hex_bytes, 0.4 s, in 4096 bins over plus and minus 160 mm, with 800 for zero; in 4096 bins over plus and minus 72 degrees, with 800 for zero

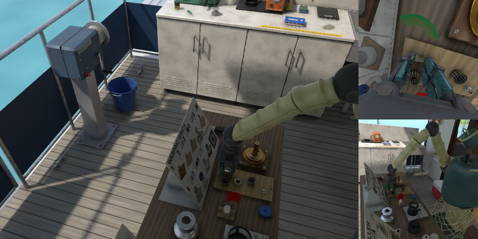R 219 1098 844, 0 100 0, 95 0 -30, 30. Camera 1960, 0 68 74, 100 0 0

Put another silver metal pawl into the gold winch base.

7E98037F980D7FA802FFF
